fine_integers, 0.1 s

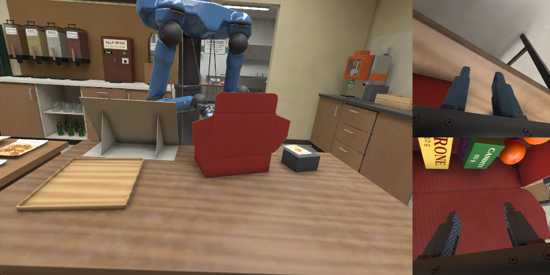R 455 -117 150, 85 15 -50, -17 99 0, 65. L 306 121 83, 26 -4 -96, 17 98 0, 34. Base. Camera 1117 -684 424, -78 54 -32, 55 83 6
45499,-11674,14987,-1840,20915,1000,6467,30566,12132,8318,2531,28653,-294,3441,0,0,0

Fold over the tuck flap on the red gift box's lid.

45495,-11681,14929,-1843,20918,995,6467,31066,12006,10578,817,28453,-1589,3441,0,-11,-1
